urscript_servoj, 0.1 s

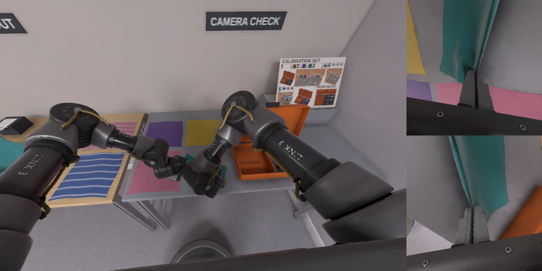R joints 90 -14 -134 114 -80 -31 160, 434 -100 29, 48 -23 -85, 77 -37 53, 2. L joints 86 14 -125 109 -40 -43 58, 511 61 28, 48 -23 -85, -76 37 -53, 2. Torso joints 814. Base. Head -5 46. Camera 130 -7 661, 69 -6 -72, -9 -100 0
servoj([1.5632, -0.2380, -2.3431, 1.9827, -1.3916, -0.5456, 2.7882]) # right
rq_move(250) # right
servoj([1.5051, 0.2387, -2.1840, 1.9092, -0.6907, -0.7582, 1.0112]) # left
rq_move(250) # left
set_torso([0.814])
set_base([0.000, 0.000, 0.0000])
set_head([-0.0868, 0.8043])

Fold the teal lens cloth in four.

servoj([1.5627, -0.2378, -2.3425, 1.9810, -1.3936, -0.5410, 2.7949]) # right
rq_move(197) # right
servoj([1.5093, 0.2321, -2.1829, 1.9066, -0.7057, -0.7548, 1.0219]) # left
rq_move(197) # left
set_base([0.000, 0.000, 0.0002])
